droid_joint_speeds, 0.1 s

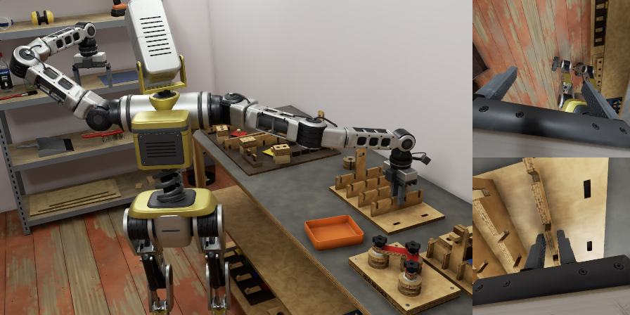R joints 99 129 -104 47 -90 81 -15, -100 -749 901, 0 0 -100, -92 -39 0, 21. L joints -1 128 27 109 134 -98 32, 319 316 1221, 0 0 -100, 0 -100 0, 110. Torso joints 434. Base. Camera -1530 -288 1713, 91 4 -41, 2 -100 -6

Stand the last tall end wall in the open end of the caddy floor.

[-0.38, 0.06, 0.52, 0.20, 0.01, 0.32, 0.06, 0.81, 0.00, 0.02, 0.01, -0.03, 0.02, -0.02, -0.01, 0.00, -0.010, 0.000, 0.000, 0.00]
